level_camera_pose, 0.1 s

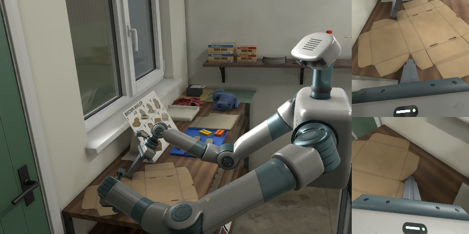R -265 804 1438, -61 78 -17, -24 2 97, 0. L -236 804 1157, 7 76 64, 99 0 -10, 0. Base. Camera 821, -2 34 94, 100 6 0
R434701610439578483476502597000 L441701539507576564599500490000 B500500500

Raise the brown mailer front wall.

R437701608 L442701543507576564599499490000
